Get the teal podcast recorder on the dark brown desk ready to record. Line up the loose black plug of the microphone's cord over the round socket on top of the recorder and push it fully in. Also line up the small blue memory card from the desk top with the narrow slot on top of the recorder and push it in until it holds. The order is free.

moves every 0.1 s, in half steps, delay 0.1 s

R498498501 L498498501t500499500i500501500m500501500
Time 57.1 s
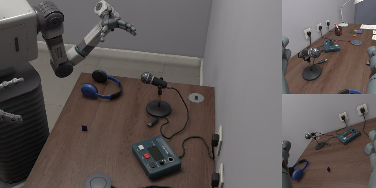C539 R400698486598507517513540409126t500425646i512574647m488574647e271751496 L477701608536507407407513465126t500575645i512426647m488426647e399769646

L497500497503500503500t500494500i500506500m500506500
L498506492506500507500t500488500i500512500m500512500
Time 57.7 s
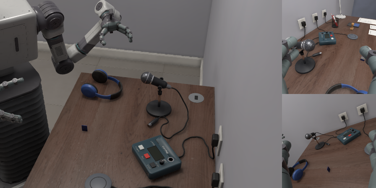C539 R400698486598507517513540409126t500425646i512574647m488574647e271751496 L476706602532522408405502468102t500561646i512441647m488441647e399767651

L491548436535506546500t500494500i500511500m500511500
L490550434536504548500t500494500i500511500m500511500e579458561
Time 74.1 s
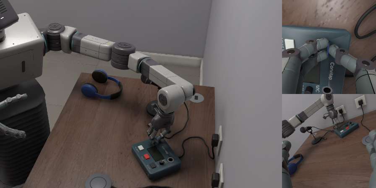C539 R400716486598507517513540409126t500425646i512574647m488574647e264763483 L522761507486599508587509548000t500507644i512491646m488491646e483711584

Lt500502500i500498500m500498500
L499500502t500509500i500492500m500492500
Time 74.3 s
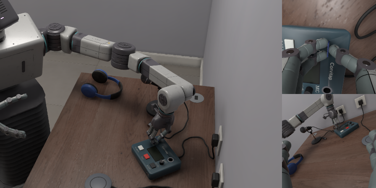C539 R400716486598507517513540409126t500425646i512574647m488574647e265763483 L522761507486599508587509548001t500508644i512490646m488490646e483711584

Lt500518500i500487500m500484500
Lt500522500i500487500m500480500
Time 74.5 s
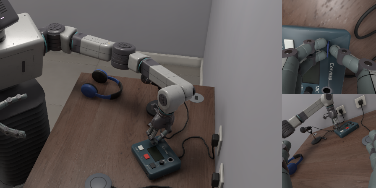C539 R400716486598507517513540409126t500425646i512574647m488574647e264763483 L522761507486599508588509548008t500512644i512486646m488487646e483711584

Lt500521501i500491501m500489501
Lt500516501m500497500
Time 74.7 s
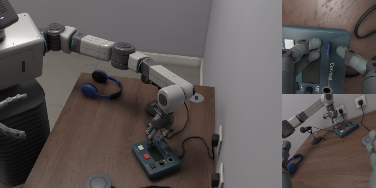C539 R400716486598507517513540409126t500425646i512574647m488574647e264763483 L522761507486599508588509548031t500524644i512478646m488474646e483711584

Lm500502500
Lt500506502m500502500
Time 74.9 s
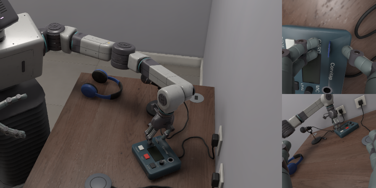C539 R400716486598507517513540409126t500425646i512574647m488574647e264763483 L522761506486599508588509547040t500532644i512475647m488473646e483711584

hold
Lt500502502
Lt500500502
Lt500499502
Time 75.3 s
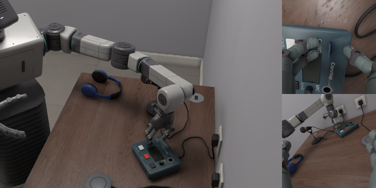C539 R400716486598507517513540409126t500425646i512574647m488574647e264763483 L522761506486599508588508547040t500532645i512475647m488474646e483711583

Lt500499502
Lt500499501
Lt500499501
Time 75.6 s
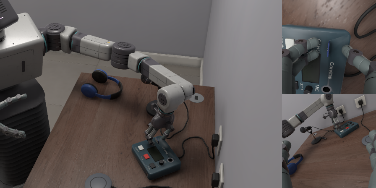C539 R400716486598507517513540409126t500425646i512574647m488574647e264763483 L522761506486599508588508548038t500530646i512475647m488474646e483711583

Lt500499501
L497506505501500502500t500499501
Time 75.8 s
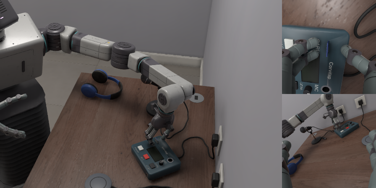C539 R400716486598507517513540409126t500425646i512574647m488574647e264763483 L522761506486599508588508548037t500529646i512475647m488474646e483711583

hold
hold
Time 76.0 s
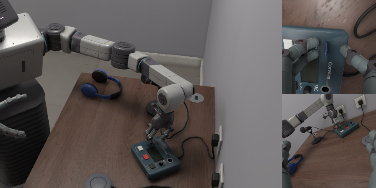C539 R400716486598507517513540409126t500425646i512574647m488574647e265763483 L522761507486599508588508548035t500527646i512475647m488474646e483711583

L497500503500500500500t500501500
L495490505498500499500
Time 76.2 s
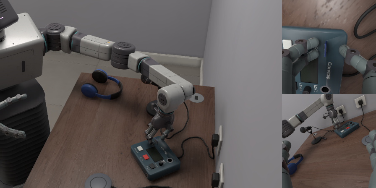C539 R400716486598507517513540409126t500425646i512574647m488574647e264763483 L522761507486599508588508548034t500526646i512475647m488474646e483711583

L492470510495502497500
L488442516490510494500
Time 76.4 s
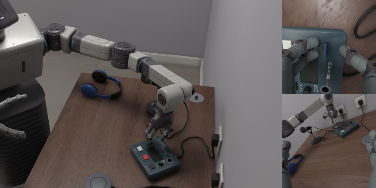C539 R400716486598507517513541410126t500425646i512574647m488574647e264763483 L522760507487599508588508547034t500526646i512475647m488474646e483711584

L482430524488524493500t500500499
L479444531488542495500
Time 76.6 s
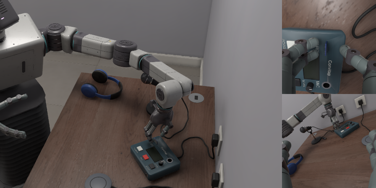C539 R400716486598507517513540409126t500425646i512574647m488574647e264763483 L521755508489599506589507545035t500527646i512475647m488475646e485709589

L478460533491554498500
L480470532492558502500
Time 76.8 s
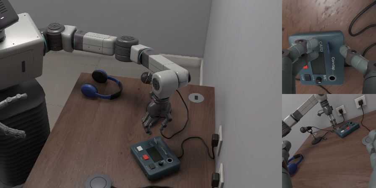C539 R400716486598507517513540409126t500425646i512574647m488574647e264763483 L519749511492600502595507531035t500527645i512475647m488475646e487708595

L480474534492560502500
L481478536492560502500
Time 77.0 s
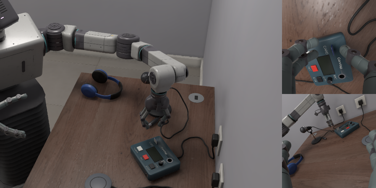C539 R400716486598507517513540409126t500425646i512574647m488574647e264763483 L517746514492600501599507511035t500527645i512475647m488475646e488708600

L484482540494558500500
L488486547494558500500
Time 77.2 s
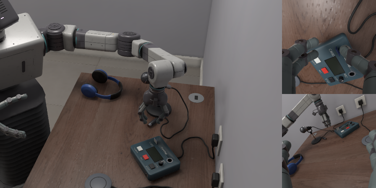C539 R400716486598507517513540409126t500425646i512574647m488574647e264763483 L515744518492600500599508489035t500527645i512475647m488475646e489708604

L492492554492558500500
L498498563490558501500
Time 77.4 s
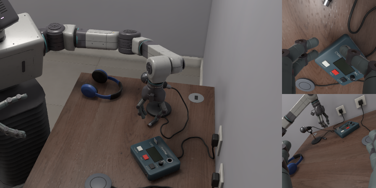C539 R400716486598507517513540409126t500425646i512574647m488574647e264763483 L514743522493600499595507468035t500527645i512475647m488475646e489708609

L504506567489558499500
L506516567489554499500
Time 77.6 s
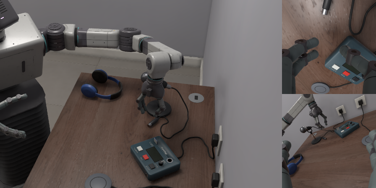C539 R400716486598507517513540409126t500425646i512574647m488574647e264763483 L514743529492600497586505448035t500527645i512475647m488475646e489709617

L509526564490548501500
L513538555492536500500
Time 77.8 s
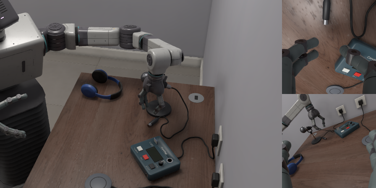C539 R400716486598507517513540409126t500425646i512574647m488574647e264763483 L515744535492600495574502432035t500527645i512475647m488475646e489710625

L515550539496524499500
L515558525
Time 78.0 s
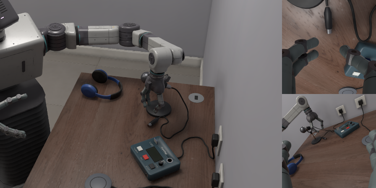C539 R400716486598507517513540409126t500425646i512574647m488574647e264763483 L516749541491599493563500423035t500527645i512475647m488475646e488711631

L514556515
L511542509500500500500
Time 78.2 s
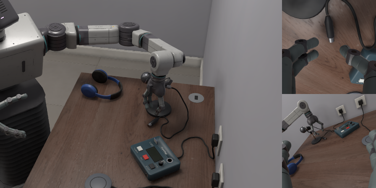C539 R400716486598507517513540409126t500425646i512574647m488574647e265763483 L518755544491599493559500420035t500527645i512475647m488475646e487712634

L506526507
L501508504
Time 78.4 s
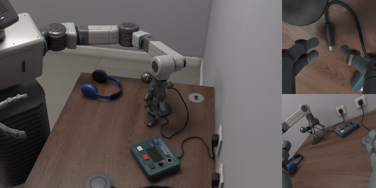C539 R400716486598507517513540409126t500425646i512574647m488574647e265763483 L520760545491599493559500419035t500527645i512475647m488475646e487714635

hold
hold
